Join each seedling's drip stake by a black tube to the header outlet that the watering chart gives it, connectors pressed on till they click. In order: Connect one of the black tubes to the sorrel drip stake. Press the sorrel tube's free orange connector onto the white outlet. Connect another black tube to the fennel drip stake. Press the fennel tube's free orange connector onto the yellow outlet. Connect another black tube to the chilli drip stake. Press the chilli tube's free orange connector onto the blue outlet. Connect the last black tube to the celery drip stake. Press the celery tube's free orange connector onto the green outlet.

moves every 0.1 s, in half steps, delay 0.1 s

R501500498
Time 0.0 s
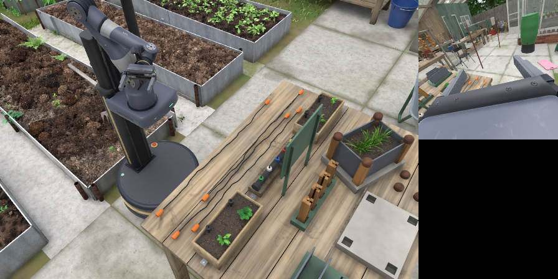C549 R416705501483509402402497517110e359656585

B504502499
B513507498
B525514496
B536520494
B544524492
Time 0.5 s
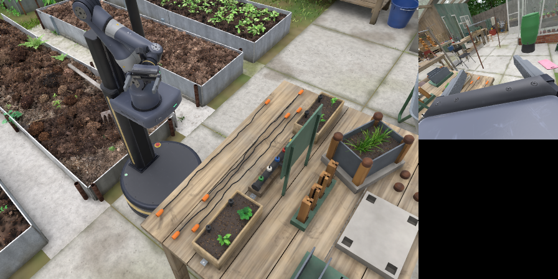C549 R424705500482509402402497518110e366656584

B551527491
B553528491
B552527491
B547525492
R498500499 B539521493
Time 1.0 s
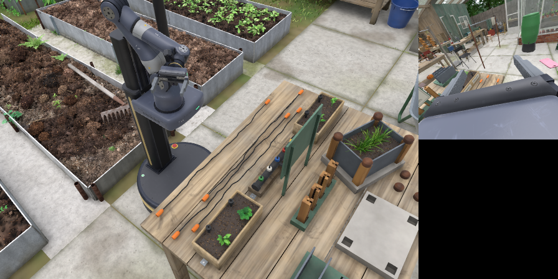C549 R453705494478509403402497521110e396656580

B529516495
B518510497
hold
hold
hold
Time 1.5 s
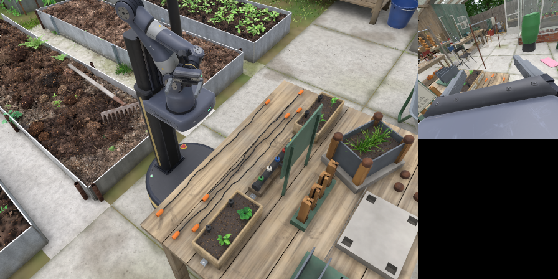C549 R464705491477509403403497523110e412656578

hold
hold
R501502498
R501510498e500510500
R500524500e500526500
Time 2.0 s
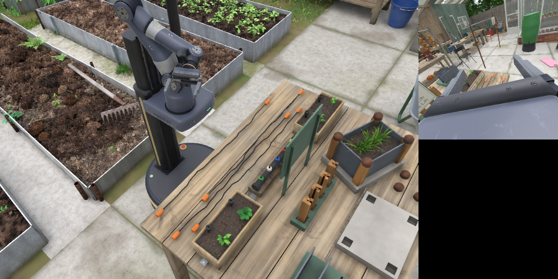C549 R463705491477509403403497523110e411656578

R500540500e501536498
R501550498e508536497
R501550498e508538497
R501544498e503540499
R500544500e500542500
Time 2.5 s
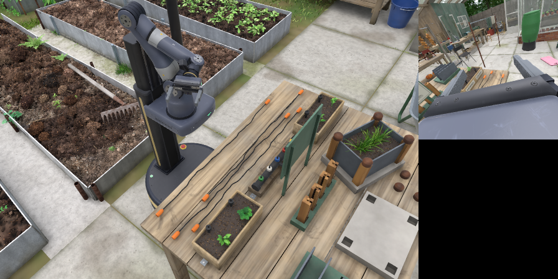C549 R464717491477509403403497523110e413664577

R500540500e497544501
R499538497e499542502
R499540497e499542502
R501538498e497544501
R500530500e489548503
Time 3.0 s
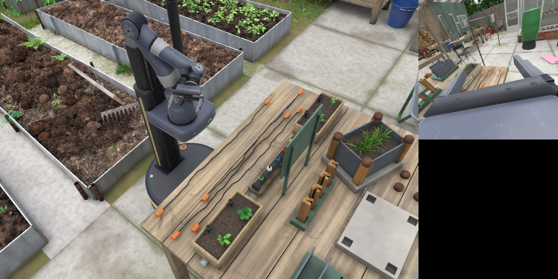C549 R463729491477509403403497523110e413676577

R500514500e489532503
Re495512502
hold
hold
R507500495507502490460
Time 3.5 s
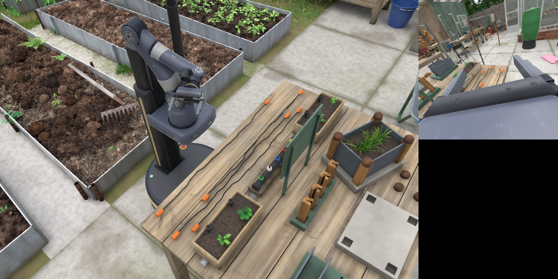C549 R463731491477509403403497523110e411683578

R516498490516506479460
R526496489524514467460
R540496489528518458460
R553498494532522451460
R560500497535528451460
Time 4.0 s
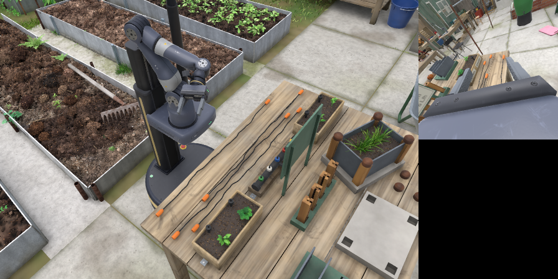C549 R472730489472539412410522538072e418679577

R568504504534532452465
R577506508531534453500
R581510513530536455500
R585512515531540458500
R589516519529544461500
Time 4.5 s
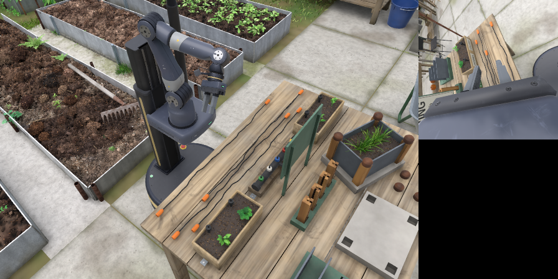C549 R493732492472574439443538573037e437673567

R593518526528546463500
R595520529529546466500
R597520530531548467500
R598524533529552470500
R597526535528554472500
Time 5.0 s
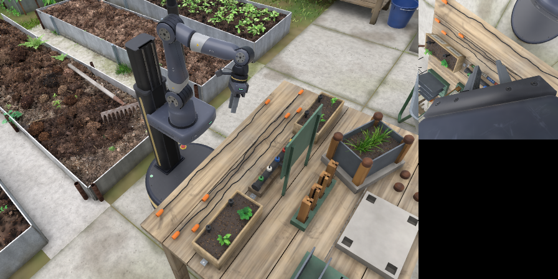C549 R517737499478593471489527596037e455671558

R598526537529554475500
R595526538529554479500
R598530542530556482500
R595532543530558482500
R592534544531558484500
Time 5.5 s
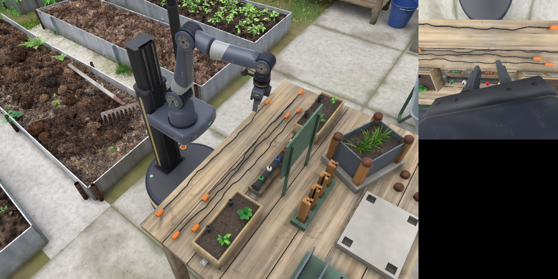C549 R544745510491599506543499590037e474675547

R590534544531558489500
R587536545530560491500
R582536545531560492500
R576538544532558494500
R573540545533558497500
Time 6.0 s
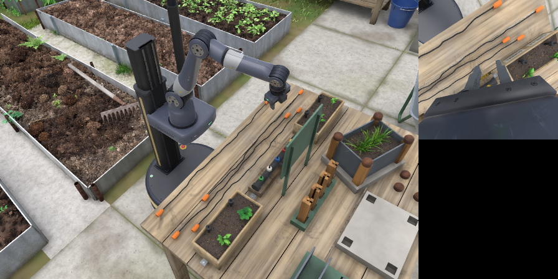C549 R571755523513593535585471545037e490682540

R567540544535558498500
R561542543534556500500
R557544543535556502500
R549546544537556503500
R541546542537556506500
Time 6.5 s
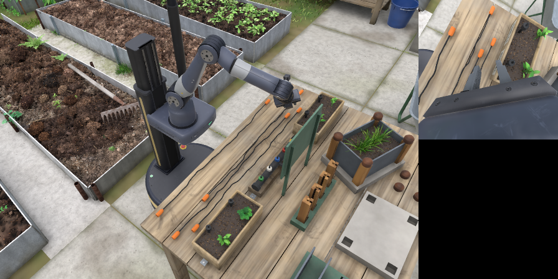C549 R587766534533580550594467491037e497686538

R535548541537556506500
R527550539537554506500
R523554539538552509500
R518560539537546508500
R515562535533538506500
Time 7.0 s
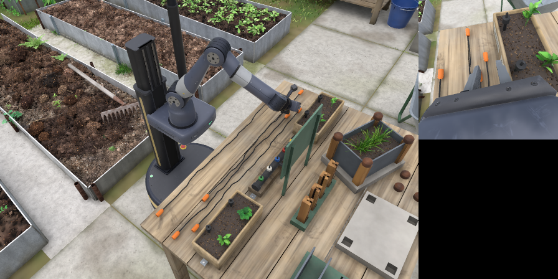C549 R597782546556563554574490434037e504691539

R516558531522526505500
R515550524512516504500
R508530515
R503514506
hold
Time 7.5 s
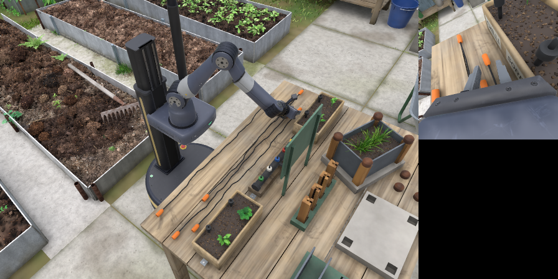C549 R600793551562558553565500424037e510696539

hold
R497498501
R497498501
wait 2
R496496500
hold
R496496498
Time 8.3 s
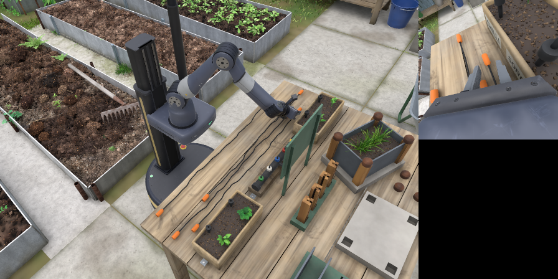C549 R601793552562558553565500424037e511696539

R496498498
hold
hold
R510506514500504500500
R525516531500508500500
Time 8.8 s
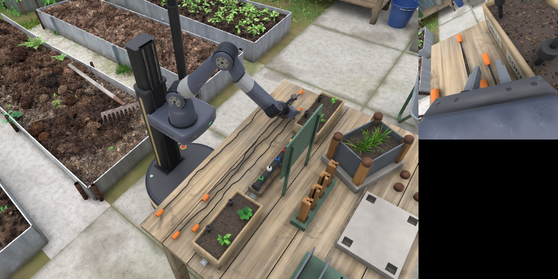C549 R601793552562558552565500424037e511696539

R530524538501508498500
R528526533501508498500
R521526525
R512522515500502500500
R503518506
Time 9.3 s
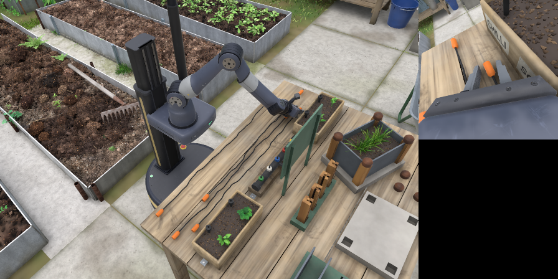C549 R608801560565558549560500420037e517701544

R499512502
R499514502
hold
hold
R499514502497500501464
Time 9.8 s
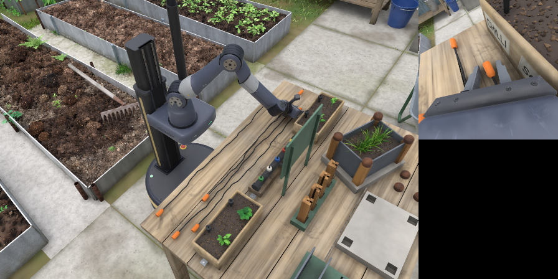C549 R608801560566557549560500420037e518702544

hold
hold
hold
hold
hold
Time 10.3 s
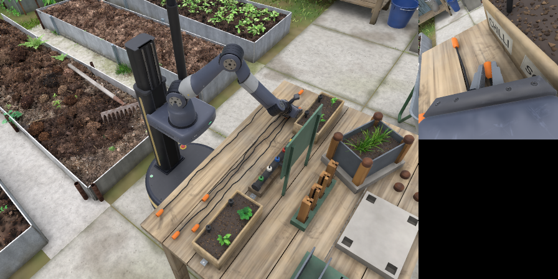C549 R608801561566557550560501420017e518702544

R503500495
R503478495
R501446494492500498500
R497418494486496493500
R494412490472492485500
R496418487457488480500
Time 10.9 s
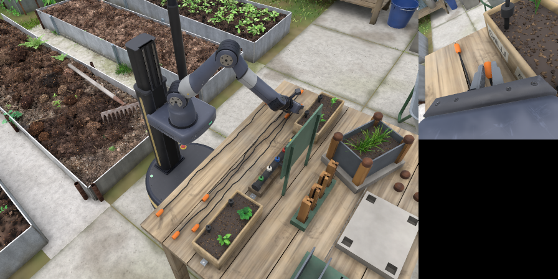C549 R608791560566559546561494421017e512696546

R495426484448484479500
R495432479442482481500
R496438478441480483500
R496442478441478487500
R495448475442478490500
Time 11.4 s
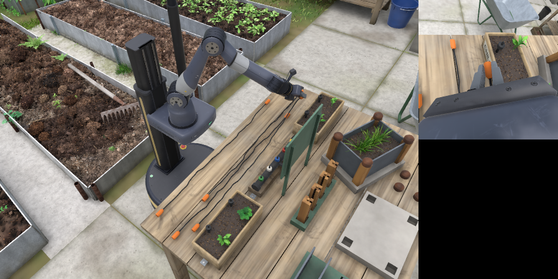C549 R608772555572564527566449445017e498685551

R493456474443478493500
R494460472443478497500
R495466470443476502500
R495474470441474505500
R498476470443474506500
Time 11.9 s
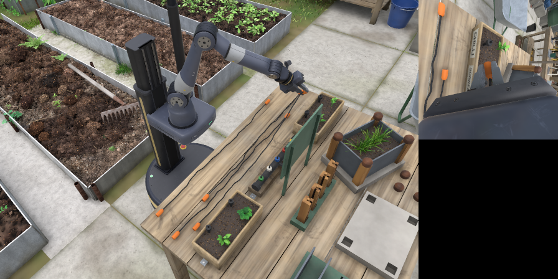C549 R607760548571570506570429496017e491680554

R498482470445472510500
R499490468445470514500
R501496469446470517500
R504500471449470521500
R506504471452468522500
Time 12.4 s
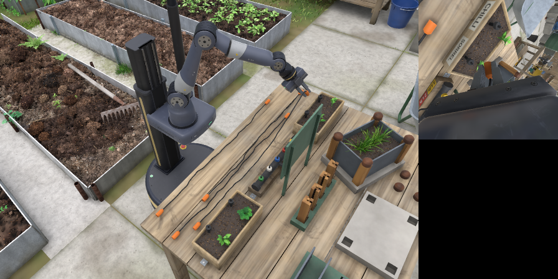C549 R607757540564576487571449549017e491680556

R509512471453466525500
R509516473458468525500
R509520478466474523500
R507524483477480517500
R503528490486488510500
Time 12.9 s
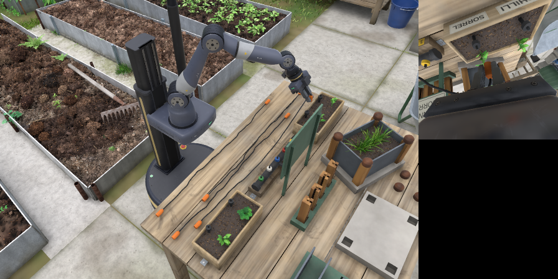C549 R610760533552580472558491581017e499685556

R500526496493494505500
R498516499
R498510499
R498506499
hold
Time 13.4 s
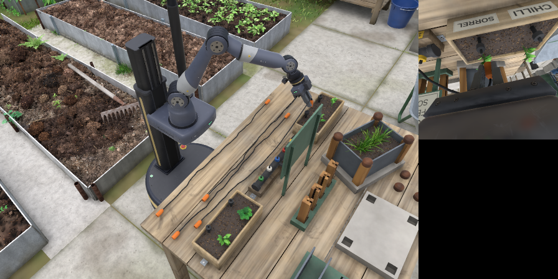C549 R611767531550581470553500585017e503687556

hold
R496498500
hold
hold
hold
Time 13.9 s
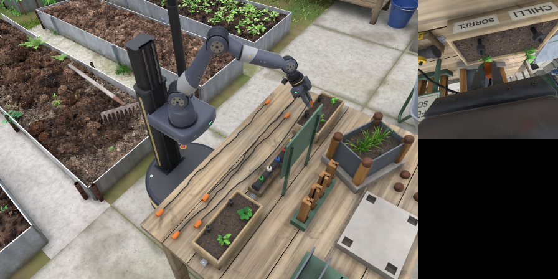C549 R610767531550581470553500585017e503687556

hold
hold
hold
R487502495
R478506495
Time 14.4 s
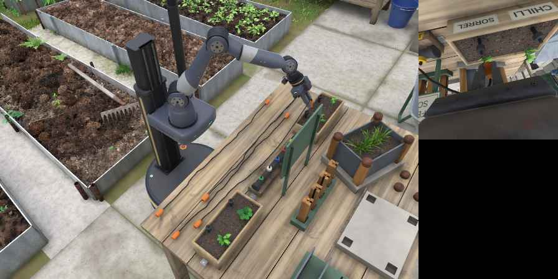C549 R611767531550581470553500585017e503687556

R482510495
R492514498
R496514498
R498514499
R498512499
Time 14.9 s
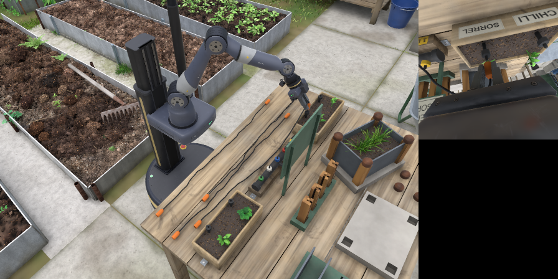C549 R608770531550581470553500585017e502687555

R498512499
R496512498
R496516498
R496526498502500505500
R496536498503500508500
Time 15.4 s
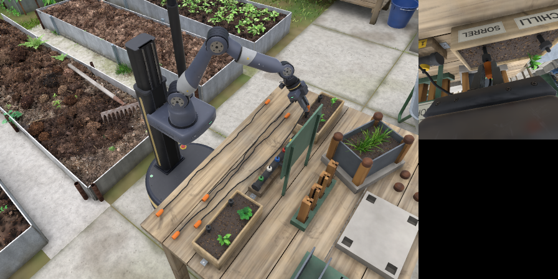C549 R608773531551581470553499585017e503687555

R497544496503500511500
R496550495
R496552495503500511500
R496550495
R496526498503502504500
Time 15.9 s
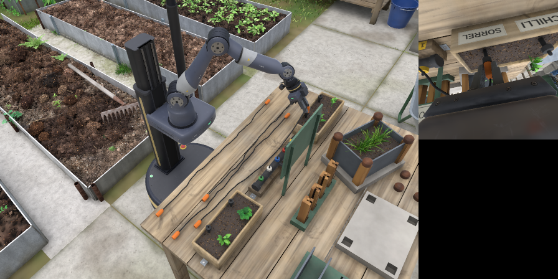C549 R608775531549582470552500585017e505688555

R496506500501502498500
R496498500
R496494500500500500500
R496492500
hold
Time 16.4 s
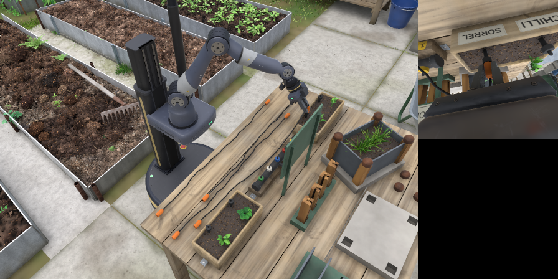C549 R608775531550581470552500585017e504688555

hold
R496498500
hold
hold
hold
R497498501
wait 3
R498498499500500500519
hold
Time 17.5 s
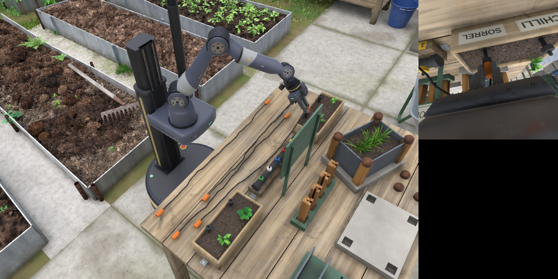C549 R608775531550581469552500585017e504688555

hold
hold
R493494501
R478476507
R460454513
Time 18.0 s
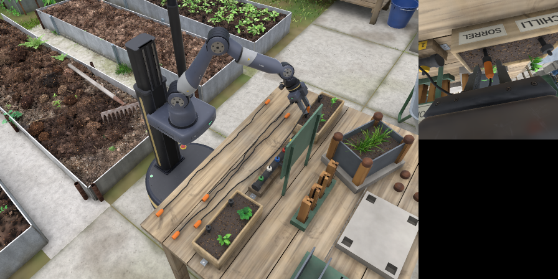C549 R607774531550581469552500585036e504688555

R439434513492496503500
R421422508483490507500
R408420495473484513500
R399422477467480521500
R395432459465480524500
